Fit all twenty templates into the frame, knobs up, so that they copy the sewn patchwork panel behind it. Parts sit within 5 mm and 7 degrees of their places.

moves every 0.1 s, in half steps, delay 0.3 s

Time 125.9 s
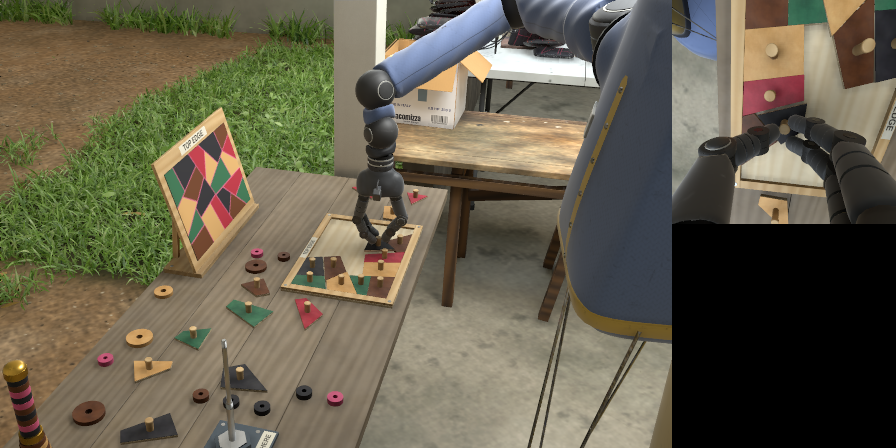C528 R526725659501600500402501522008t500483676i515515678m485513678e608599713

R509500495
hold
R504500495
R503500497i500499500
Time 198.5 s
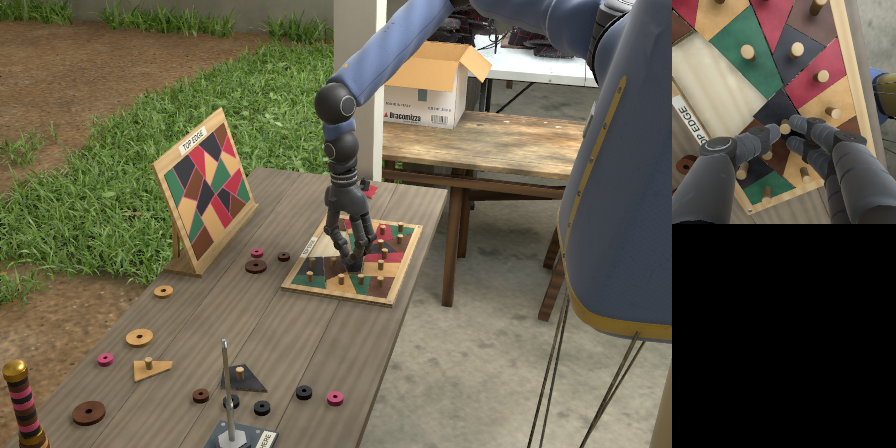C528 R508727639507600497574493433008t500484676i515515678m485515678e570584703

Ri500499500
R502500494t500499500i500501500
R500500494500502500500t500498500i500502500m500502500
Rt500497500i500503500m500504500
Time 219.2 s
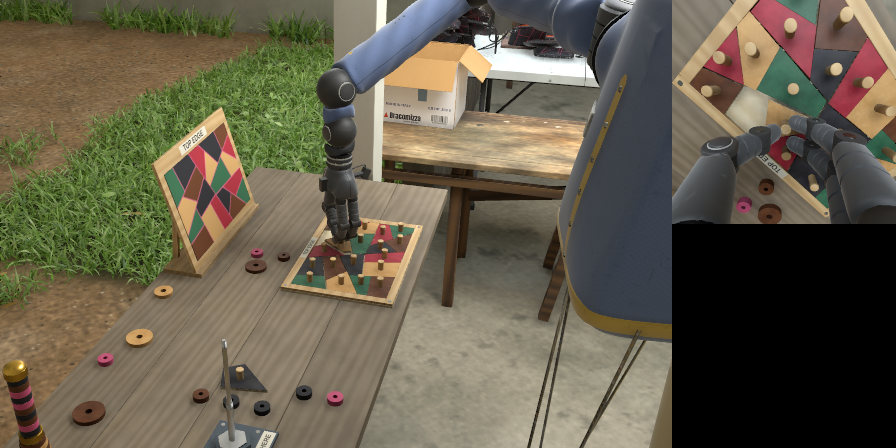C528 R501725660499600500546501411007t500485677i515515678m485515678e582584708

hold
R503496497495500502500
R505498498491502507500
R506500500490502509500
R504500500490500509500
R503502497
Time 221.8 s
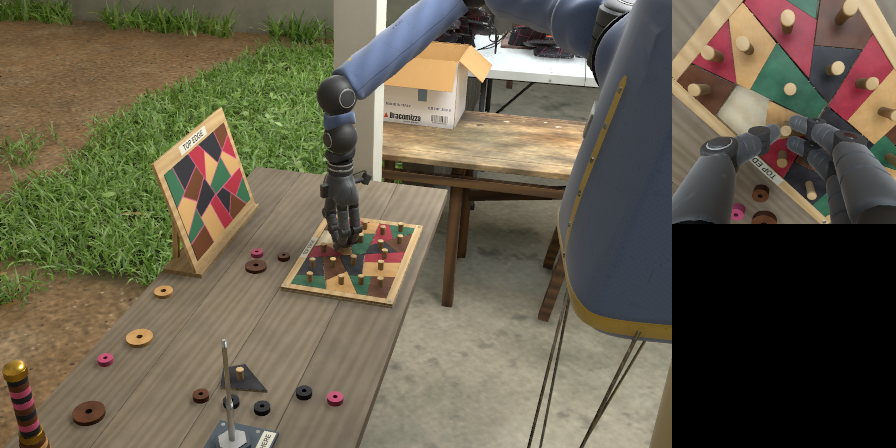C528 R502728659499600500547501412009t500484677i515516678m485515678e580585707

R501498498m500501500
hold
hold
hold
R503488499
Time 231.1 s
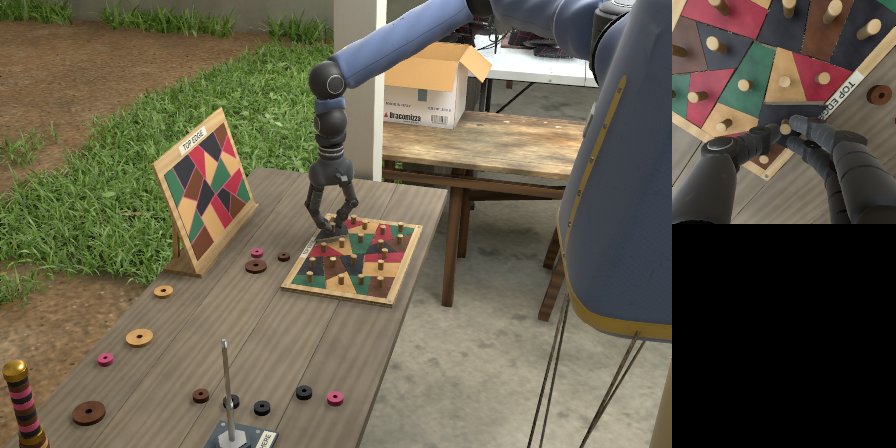C528 R498725674501600500405501469008t500485677i515516678m485515678e587591709

hold
R499496497
R499496497
R499496497
hold
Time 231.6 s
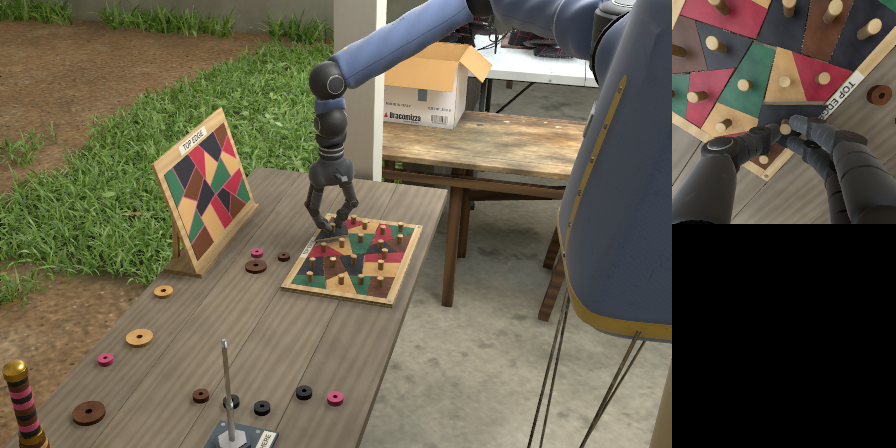C528 R498725674501600501405501469008t500485677i515516678m485515678e587591709

hold
R502496496493498495500
R502496496489496489500
R501498498488496488500
R498502499489498489500
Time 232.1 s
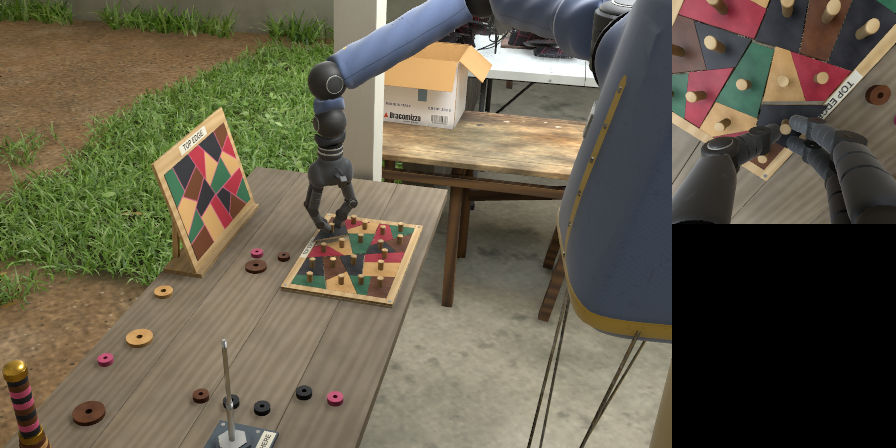C528 R497725674501600501405501469008t500485677i515516678m485515678e586591709

R501504498
R501504498
R499502502
R498500506
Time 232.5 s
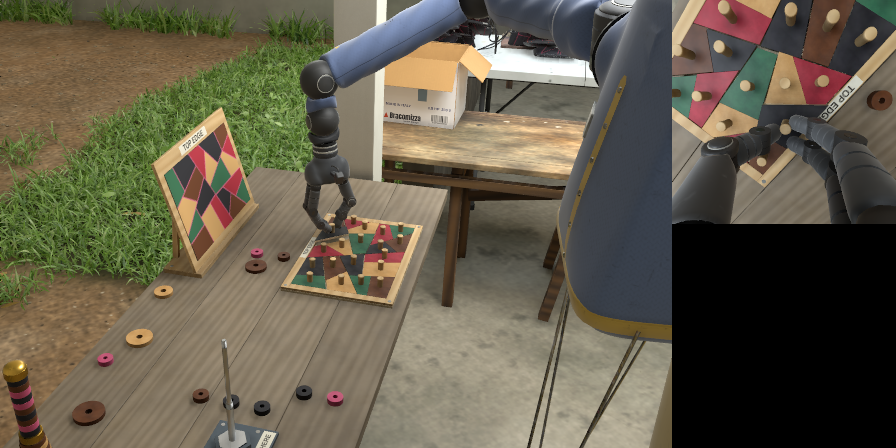C528 R497725674508599493406505467008t500485677i515516678m485515678e583592708

R498500504503500503500
R503502499508500508500
R505502493511500511500
R506500492511500511500
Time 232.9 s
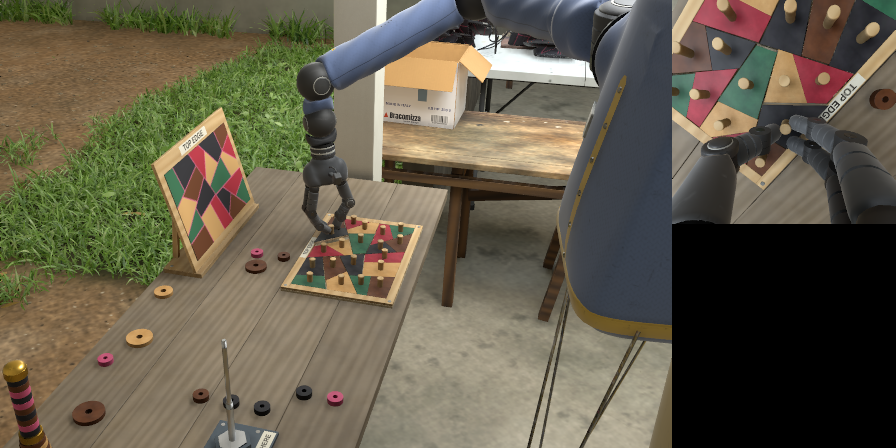C528 R497727675509599492406506467008t500485677i515516678m485515678e581592708

R506500492508500508500e506496502
R506502492505500504500i500498500
R502502494503500503500t500501500i500499500
Rt500499500i500501500m500501500
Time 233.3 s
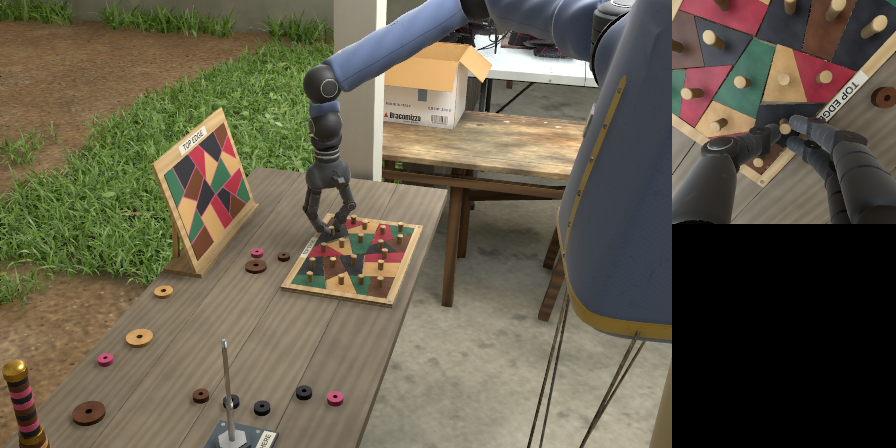C528 R497728675503600498406502467008t500485677i515516678m485515678e585593709

R503498499t500497500i500503500m500503500
Rt500496500i500504500m500504500
Rt500495500i500504500m500504500
Rt500496500i500502500
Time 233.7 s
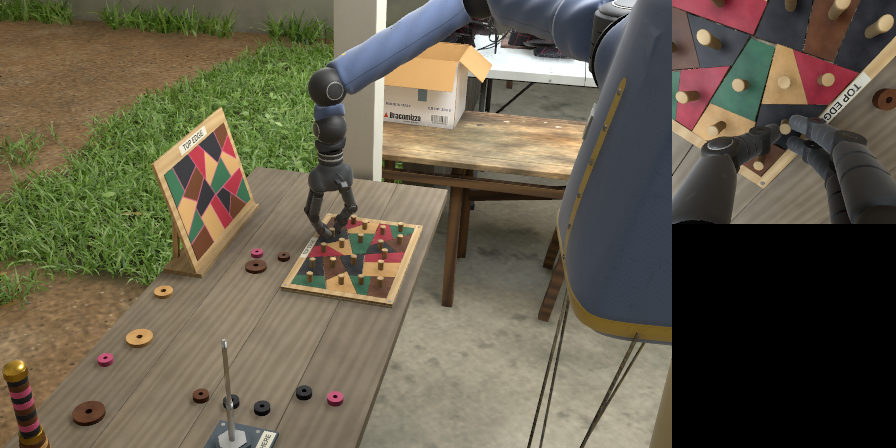C528 R497729674501600500406501467008t500485677i515516678m485515678e585592709

hold
hold
R502488496
R502474496
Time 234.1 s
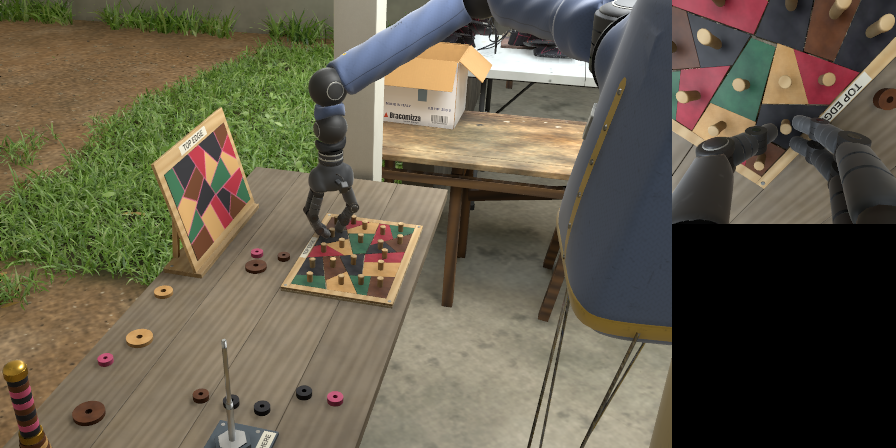C528 R497729674501600500406501467018t500479677i515520678m485519678e585592709

R502456496
R502440494500496500500t500496500i500504500m500504501
R506426485500484500500t500488500i500512500m500512501
R506416474500470500500t500483500i500517500m500518500
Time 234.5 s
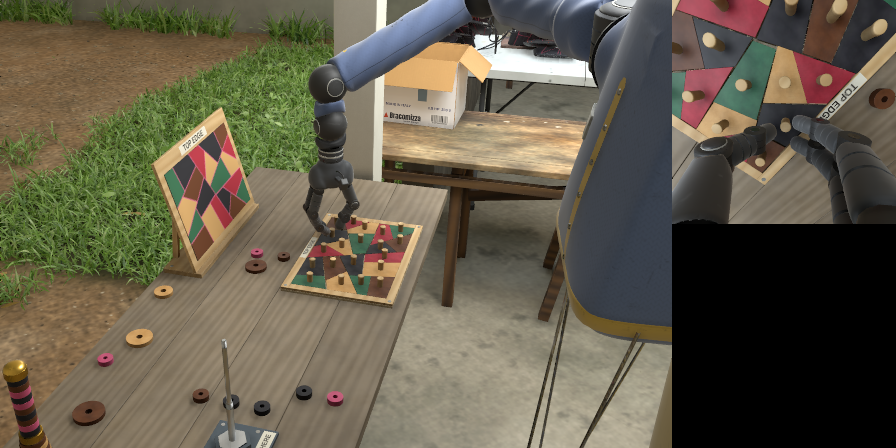C528 R497725674501600500406501467019t500479677i515520678m485520678e586591709

R509410456501450498500e502466501
R511410442501432498500
R514414434501420498500m500503500
R517420433501416498500e493474497
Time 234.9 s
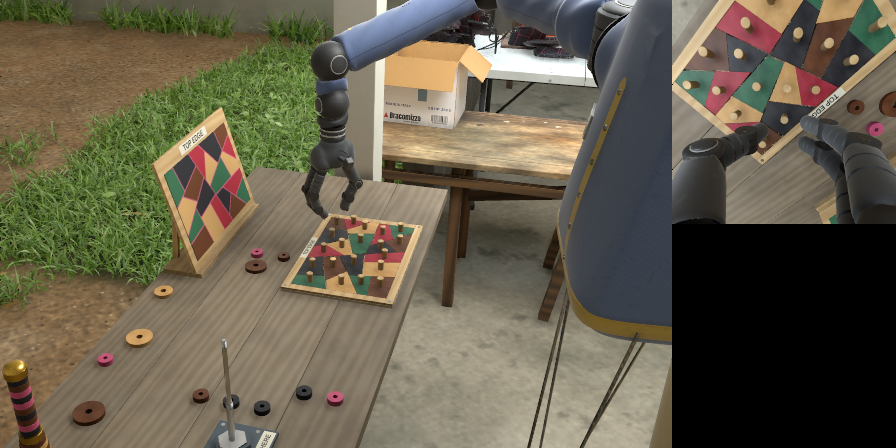C528 R498710671500600500412500453046t500465677i515533678m485533678e590587710

R514430441501428498500e485460494
R509444452499444497500e483446493
R506464470499464497500e486452492
R504480484499482497500e496472498
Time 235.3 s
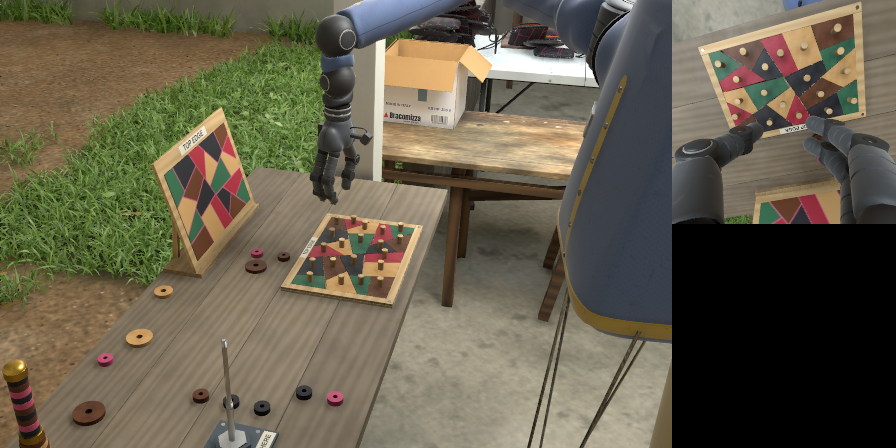C528 R501693658499600501451501413054t500461677i515538678m485538678e590580710

R502492494500494500500e502494501
Re504498502
R503500497
hold
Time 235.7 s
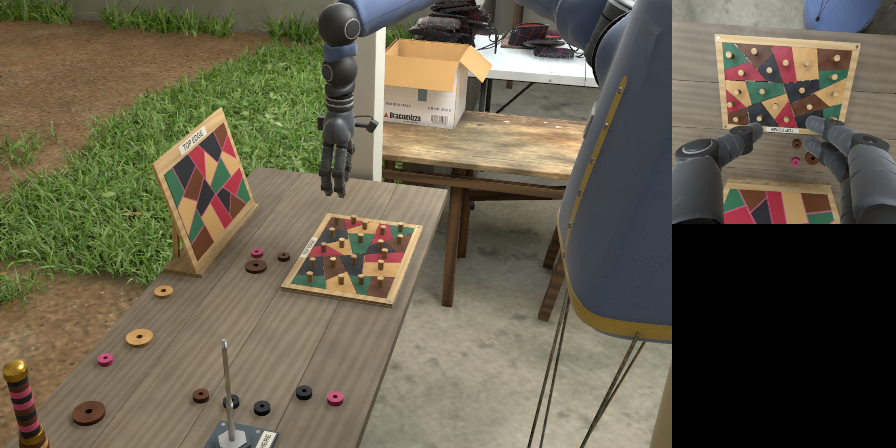C528 R502687653500600501472501404054t500461677i515538678m485538678e587571709

hold
hold
hold
hold
R503496497
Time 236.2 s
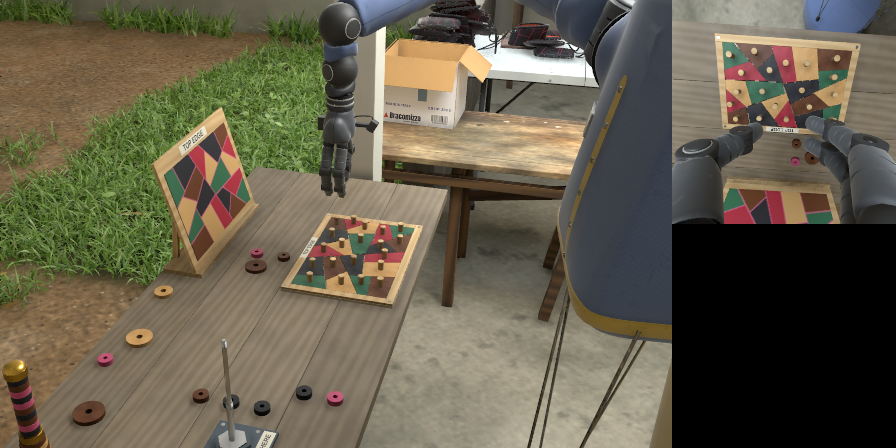C528 R502687653500600501472501404054t500461677i515538678m485538678e587570709

hold
hold
hold
hold
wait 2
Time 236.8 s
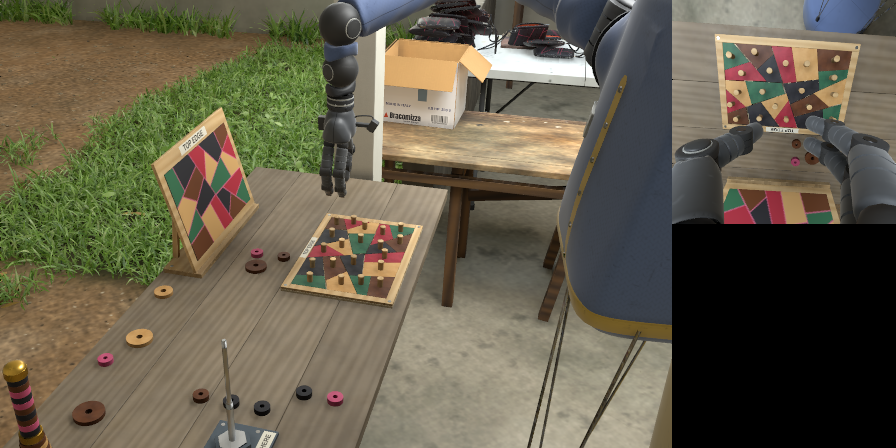C528 R502687653500600501472501404054t500461677i515538678m485538678e587570709

hold
hold
hold
hold
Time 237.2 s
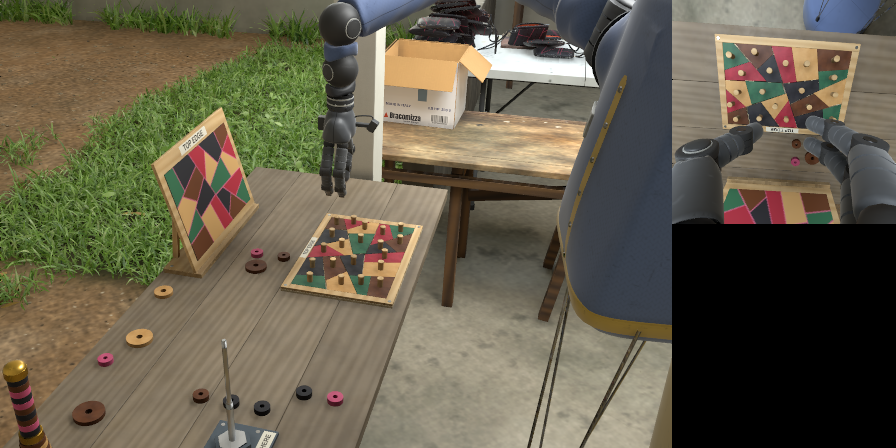C528 R502687653500600501472501404054t500461677i515538678m485538678e587570709

hold
hold
hold
hold
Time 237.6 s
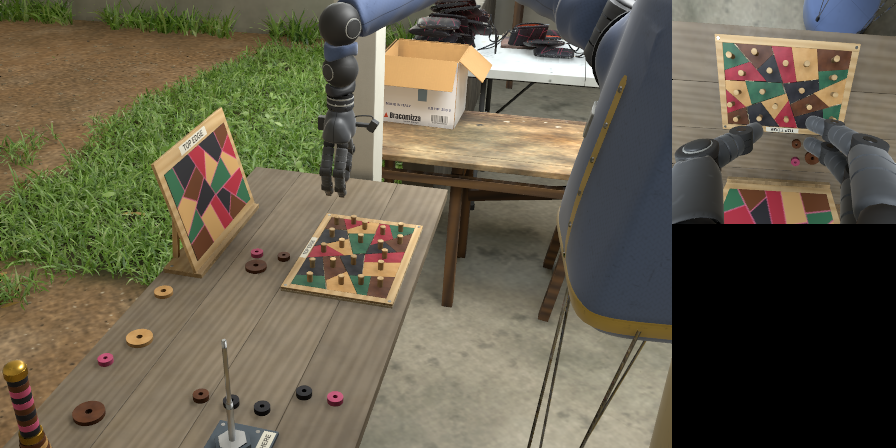C528 R502687653500600501472501404054t500461677i515538678m485538678e587570709

done
